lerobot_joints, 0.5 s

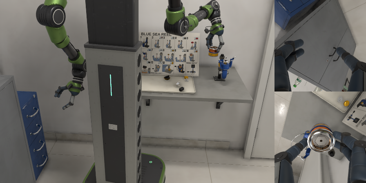R joints 27 5 97 -40 -111 -83, 401 -459 1009, 2 1 -100, 72 69 2, 51, tips 0 -34 145, 12 34 147, -12 34 147. L joints -16 -46 81 5 -67 85, -82 340 784, -23 66 -71, -54 -70 -47, 72, tips 0 45 145, 12 -44 146, -12 -44 146. Torso joints 824. Base. Camera -1352 -449 1567, 86 23 -45, 26 -97 0
{"right_j1.pos": 27.5, "right_j2.pos": 5.3, "right_j3.pos": 97.3, "right_j4.pos": -39.7, "right_j5.pos": -111.3, "right_j6.pos": -83.5, "right_grip.pos": 40, "right_thumb_x.pos": 0.0, "right_thumb_y.pos": -34.1, "right_thumb_z.pos": 145.4, "right_index_x.pos": 11.5, "right_index_y.pos": 34.2, "right_index_z.pos": 146.5, "right_middle_x.pos": -11.5, "right_middle_y.pos": 33.8, "right_middle_z.pos": 146.5, "left_j1.pos": -16.1, "left_j2.pos": -45.9, "left_j3.pos": 81.3, "left_j4.pos": 5.5, "left_j5.pos": -66.7, "left_j6.pos": 85.3, "left_grip.pos": 57, "left_thumb_x.pos": 0.0, "left_thumb_y.pos": 45.3, "left_thumb_z.pos": 145.3, "left_index_x.pos": 11.5, "left_index_y.pos": -44.3, "left_index_z.pos": 146.1, "left_middle_x.pos": -11.5, "left_middle_y.pos": -43.9, "left_middle_z.pos": 146.1, "t1.pos": 823.9, "forward.pos": 0.0, "left.pos": 0.0, "turn_left.pos": 0.0}

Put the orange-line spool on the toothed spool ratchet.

{"right_j1.pos": 35.5, "right_j2.pos": 12.8, "right_j3.pos": 89.3, "right_j4.pos": -41.1, "right_j5.pos": -108.8, "right_j6.pos": -86.7, "right_grip.pos": 29, "right_thumb_x.pos": 0.0, "right_thumb_y.pos": -26.4, "right_thumb_z.pos": 144.4, "right_index_x.pos": 11.5, "right_index_y.pos": 27.5, "right_index_z.pos": 145.6, "right_middle_x.pos": -11.5, "right_middle_y.pos": 27.2, "right_middle_z.pos": 145.7, "left_j1.pos": -16.1, "left_j2.pos": -45.9, "left_j3.pos": 81.3, "left_j4.pos": 5.5, "left_j5.pos": -66.7, "left_j6.pos": 85.3, "left_grip.pos": 58, "left_thumb_x.pos": 0.0, "left_thumb_y.pos": 45.6, "left_thumb_z.pos": 145.3, "left_index_x.pos": 11.5, "left_index_y.pos": -44.6, "left_index_z.pos": 146.2, "left_middle_x.pos": -11.5, "left_middle_y.pos": -44.2, "left_middle_z.pos": 146.1, "t1.pos": 823.9, "forward.pos": 0.0, "left.pos": 0.2, "turn_left.pos": 0.0}
